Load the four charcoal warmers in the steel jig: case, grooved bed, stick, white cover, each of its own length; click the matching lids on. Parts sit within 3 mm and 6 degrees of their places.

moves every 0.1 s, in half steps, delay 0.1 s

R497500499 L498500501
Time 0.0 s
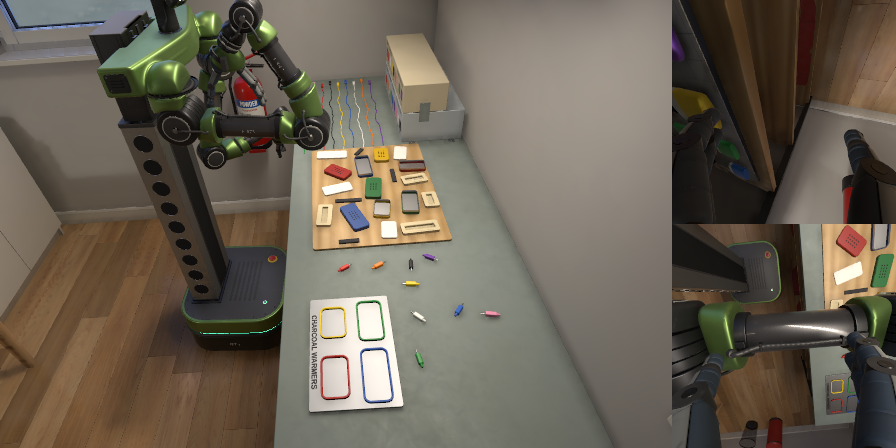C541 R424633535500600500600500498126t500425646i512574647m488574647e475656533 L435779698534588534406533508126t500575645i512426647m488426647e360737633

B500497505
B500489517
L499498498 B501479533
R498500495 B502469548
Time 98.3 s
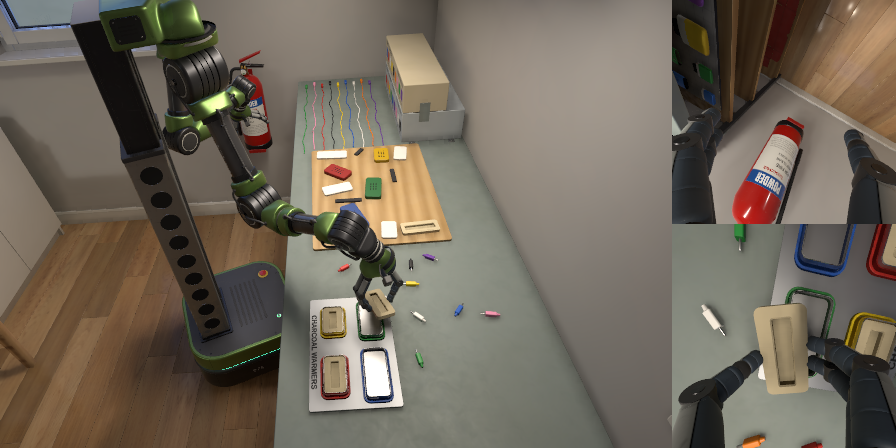C541 R515723425500599483404496474044t500470645i512531646m488531646e437690488 L394736682518588545411533470126t500575645i512426647m488426647e351694592

R489504498528538496500
hold
hold
R496498501502502499500
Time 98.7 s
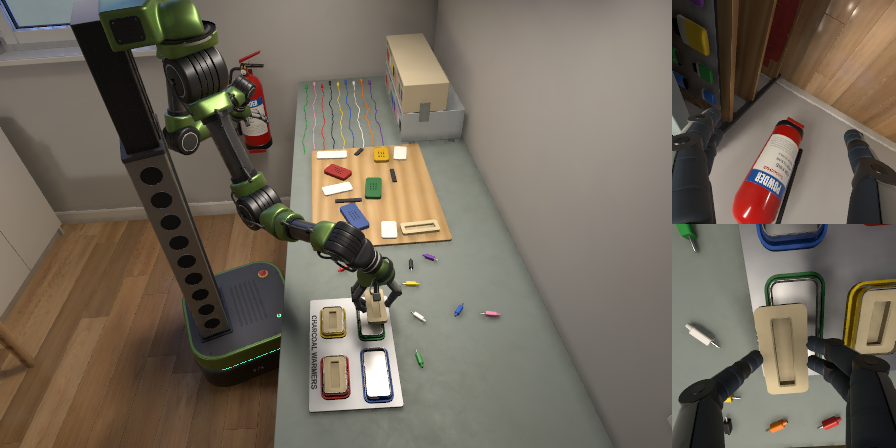C541 R514724425500600500400500495044t500470645i512531646m488531646e437689484 L394736682518588545411533470126t500575645i512426647m488426647e351694592

hold
hold
R489498487
R480500475501502502500
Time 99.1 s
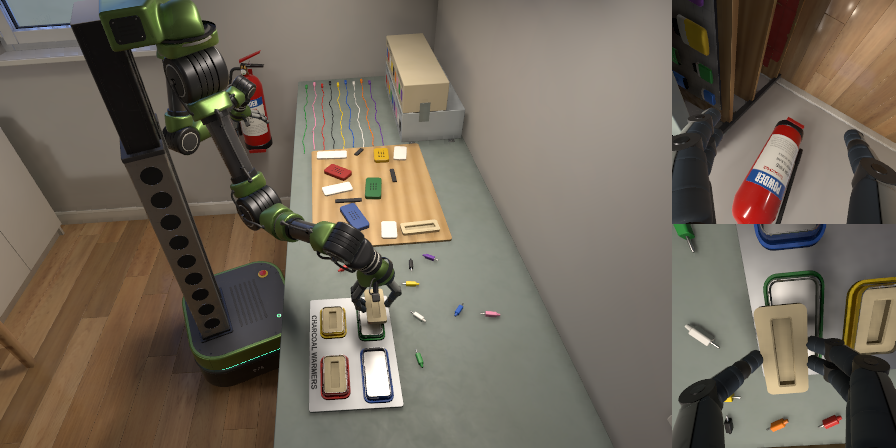C541 R514725425500600500400500496044t500470645i512531646m488531646e437689484 L394736682518588545411533470126t500575645i512426647m488426647e351694592

R476502470
R478504474
R485508482
R490510491
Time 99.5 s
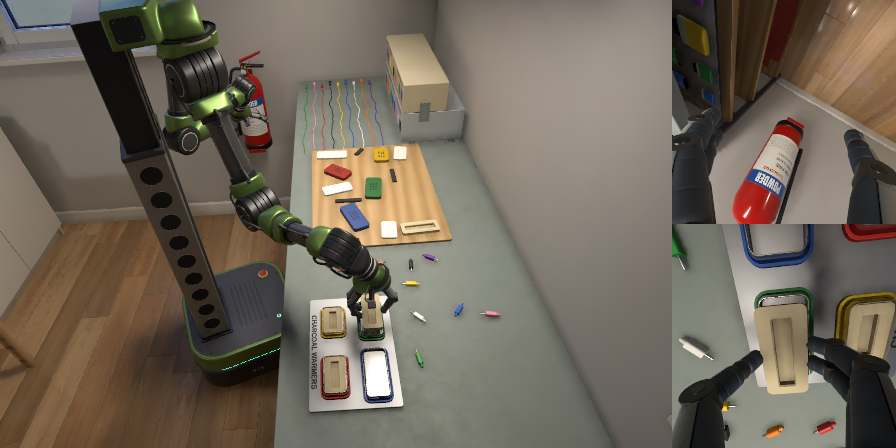C541 R510726420500600501400500497044t500470645i512531646m488531646e437688482 L394736682518588545411533470126t500575645i512426647m488426647e351694592

R495512498498500501500
R498510501
R498508501
R498504501
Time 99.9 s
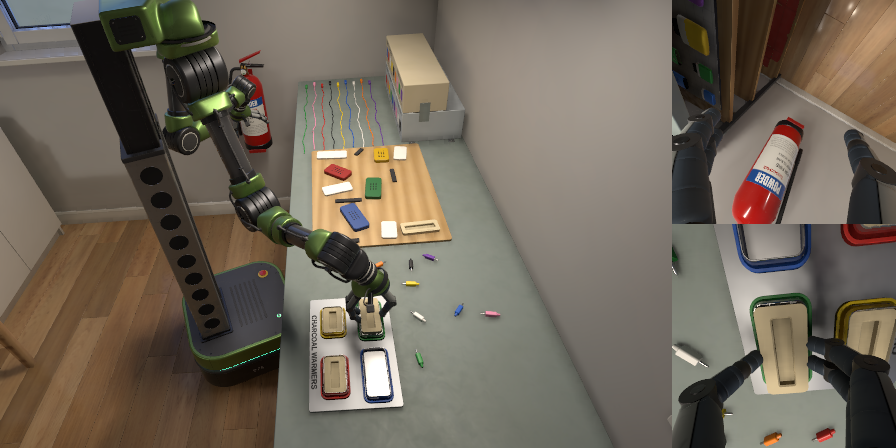C541 R510727420499600500400499497044t500470645i512531646m488531646e436688482 L394736682518588545411533470126t500575645i512426647m488426647e351694592

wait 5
R497498503
hold
hold
hold
Rt500507499i500493499m500493499
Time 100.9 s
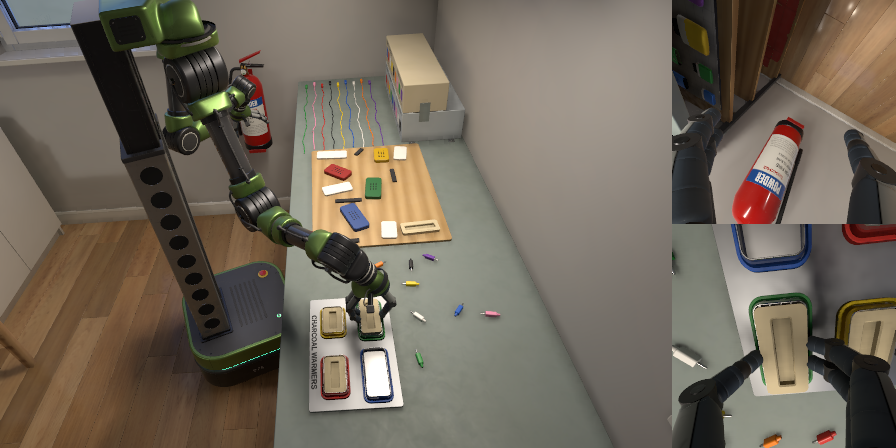C541 R510728420499600500400499497044t500470645i512531646m488531646e436689482 L394736682518588545411533470126t500575645i512426647m488426647e351694592

Rt500502500i500498500m500498500
Rt500499500i500501500m500501500
Rt500498500i500502500m500502500
Rt500497500i500503500m500503500
Rt500496500i500504500m500504500
R499494503t500495500
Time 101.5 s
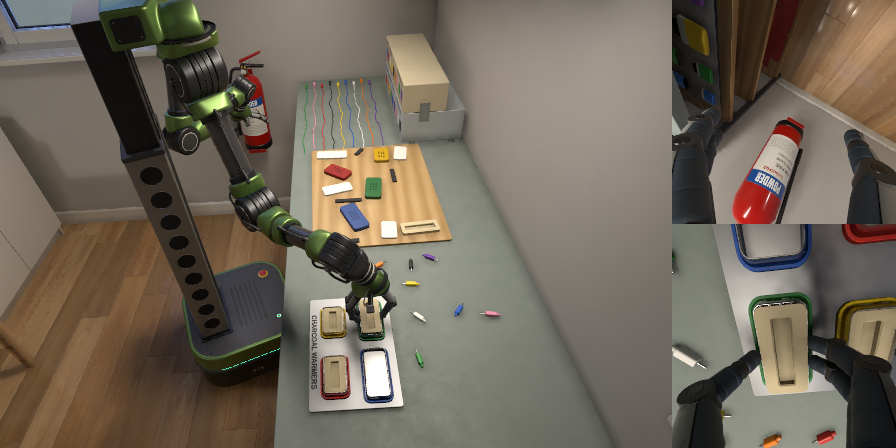C541 R510728420499600500400499497049t500467645i512533646m488533647e436689482 L394736682518588545411533470126t500575645i512426647m488426647e351694592

R499488504500498500500m500503500
R502476512500494500500
R510464526500486500500i500501500
R525454552500472500500
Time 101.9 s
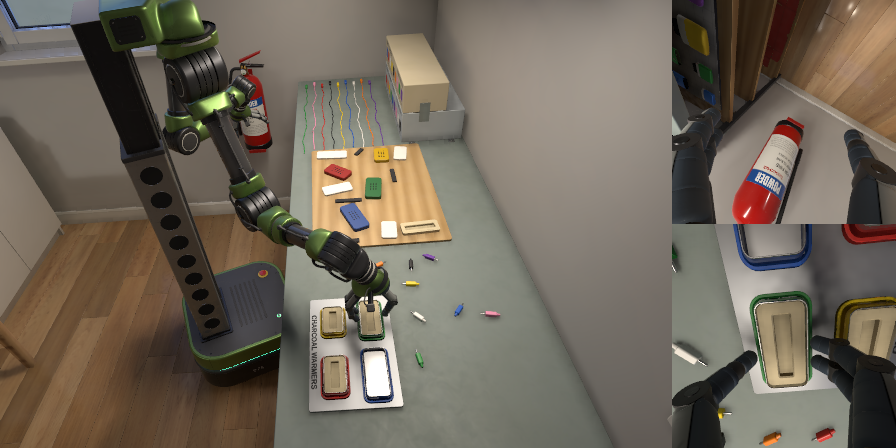C541 R510727420499600500400499496057t500462645i512536646m488536647e436689482 L394736682518588545411533470126t500575645i512426647m488426647e351694592

R539452579500456500500
R555456610500440500500
R564466630502428499500
R571474644502422499500
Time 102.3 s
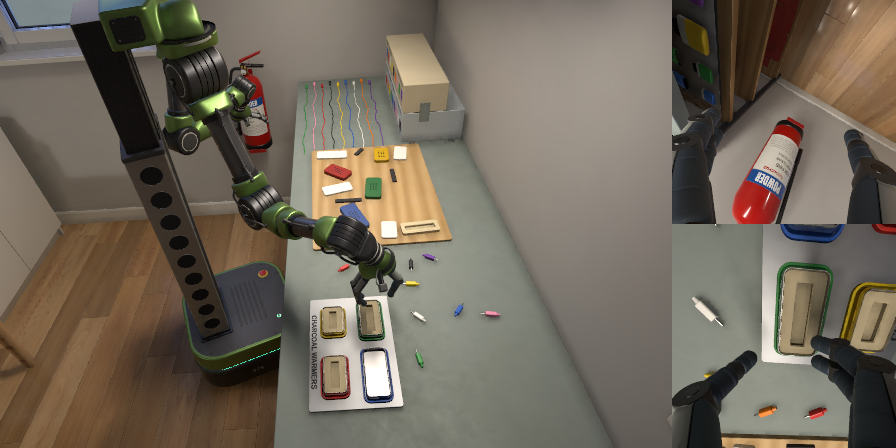C541 R517719434499600499404499471057t500462645i512536646m488537647e441688485 L394736682518588545411533470126t500575645i512426647m488426647e351694592

R575480647502418499500
R575486649502416499500
R575492649502416499500
R573498650502416499500
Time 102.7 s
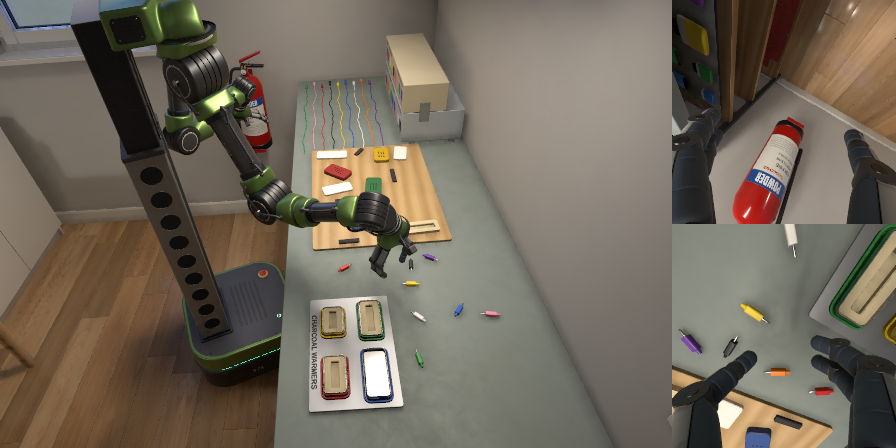C541 R528717454499600499423499436057t500462645i512536646m488537647e446687488 L394736682518588545411533470126t500575645i512426647m488426647e351694592

R573504650502418499500
R574510650502418499500
R573516648502418499500
R569518639502424499500
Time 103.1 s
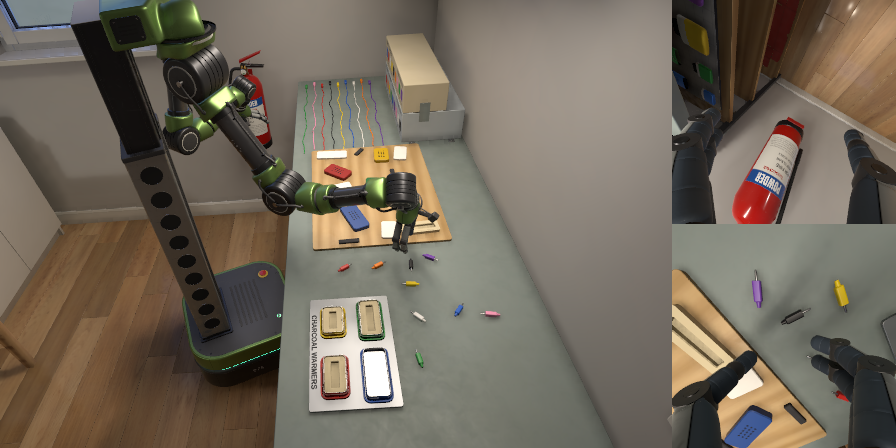C541 R542718481499600499466499406057t500462645i512536646m488537647e459681495 L394736682518588545411533470126t500575645i512426647m488426647e351694592

R563516626502430499500
R550510603502444499500
R538504580501456497500
R520498550501474497500
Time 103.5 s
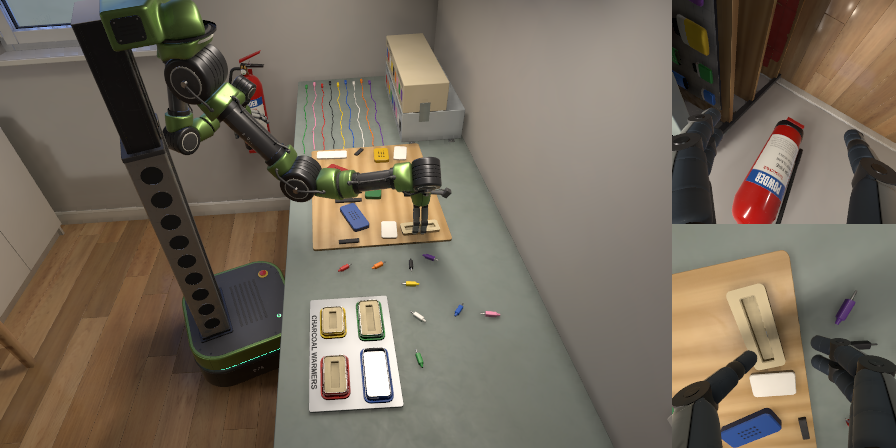C541 R552721500499600500503500400057t500462645i512536646m488537647e470675501 L394736682518588545411533470126t500575645i512426647m488426647e351694592

hold
R501498508
hold
R498498501500500500500
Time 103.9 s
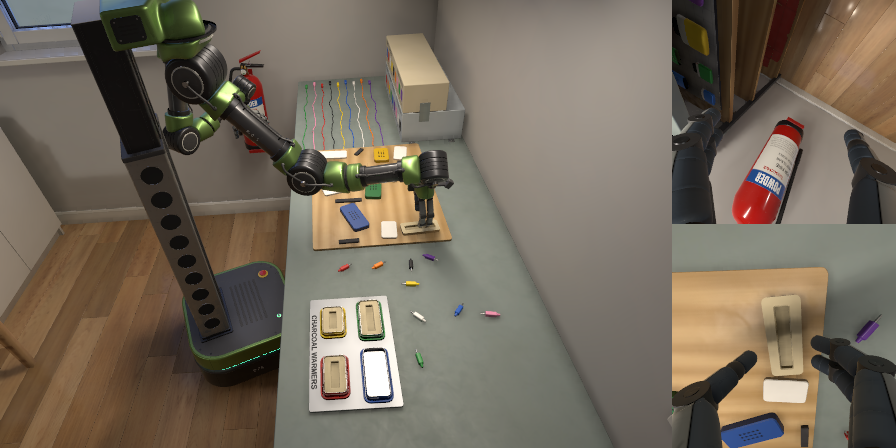C541 R554721505500600500511500401057t500462645i512536646m488537647e471674502 L394736682518588545411533470126t500575645i512426647m488426647e351694592

hold
R498510501
R497530499
R497546499
R497550497
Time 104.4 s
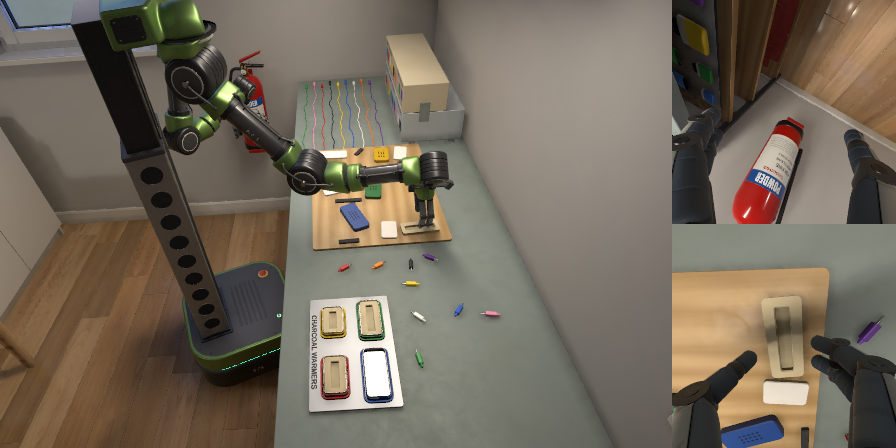C541 R554722505500600500511500401057t500462645i512536646m488537647e471674502 L394736682518588545411533470126t500575645i512426647m488426647e351694592

R497542499
R497530499
R496518501
hold
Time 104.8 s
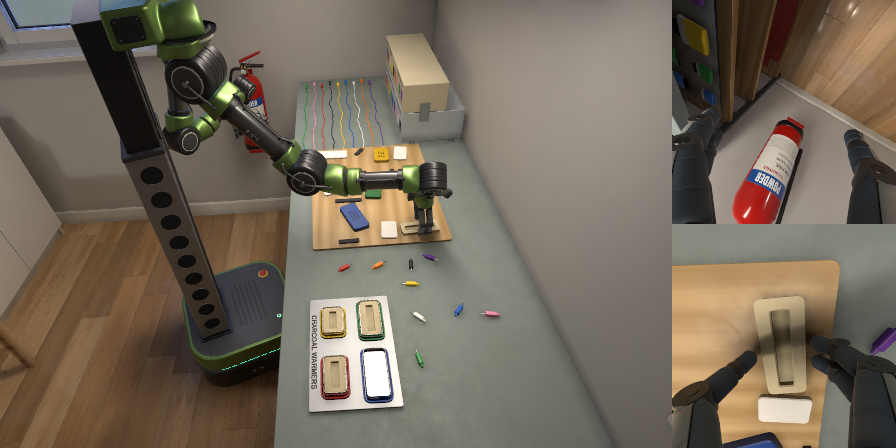C541 R554730505500600500511500401057t500462645i512536646m488537647e471674502 L394736682518588545411533470126t500575645i512426647m488426647e351694592

hold
hold
hold
Rt500505500i500495500m500495500
R498498501
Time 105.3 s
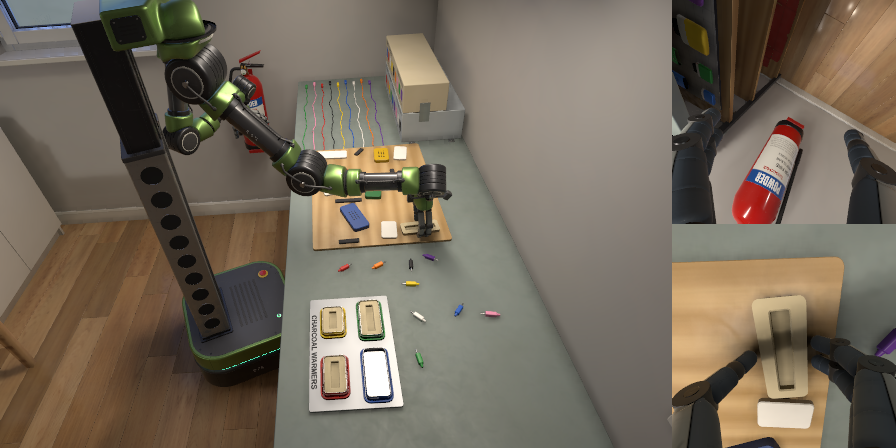C541 R554731505500600500511500401056t500463645i512536646m488536647e471674502 L394736682518588545411533470126t500575645i512426647m488426647e351694592

Rt500505500i500495500m500495500
Rt500501500i500499500m500499500
Rt500509498i500493499m500493499
Rt500520495i500485497m500485497
Rt500528490i500478494m500478494
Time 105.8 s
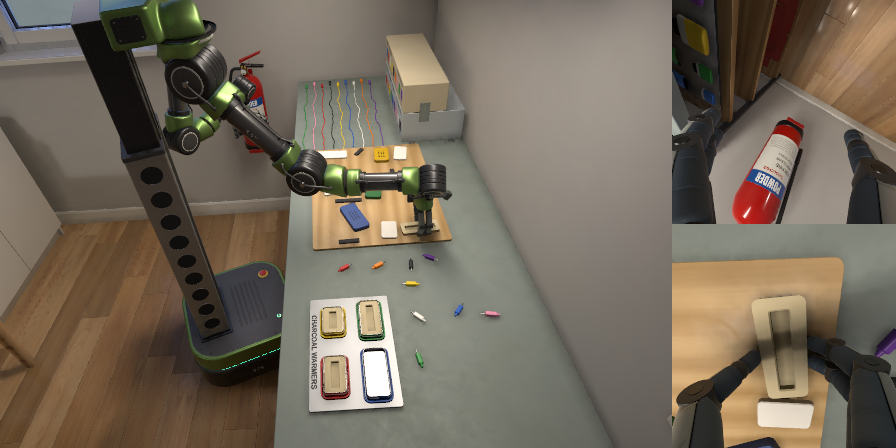C541 R554731505500600500511500401047t500468645i512532646m488532646e471674502 L394736682518588545411533470126t500575645i512426647m488426647e351694592

Rt500523492i500480495m500481495
R498496501t500519494i500483496m500483496
R498494501t500515496i500485497m500485497
R498486501t500513497i500487497m500487497
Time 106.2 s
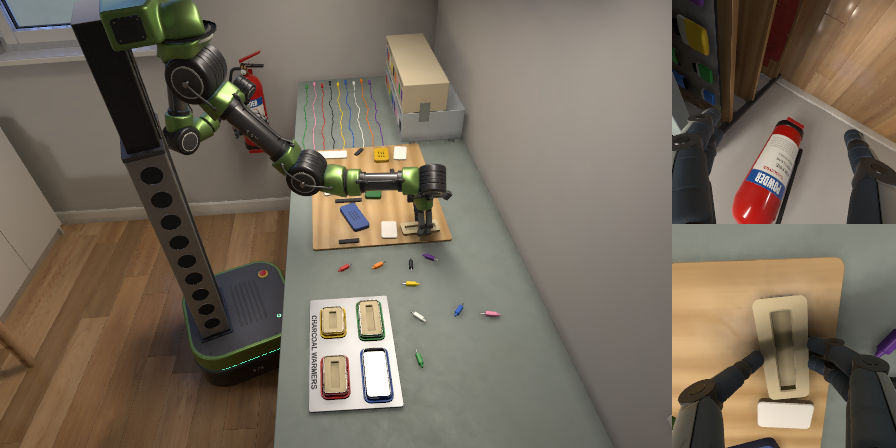C541 R554731505500600500511500401043t500471644i512531646m488531646e471674502 L394736682518588545411533470126t500575645i512426647m488426647e351694592

R498478501t500512498m500488498
R496468495500502500500t500512498i500488498
R492460484500506500500t500512498m500489498
R483454459500516500500t500512497i500490498m500491498
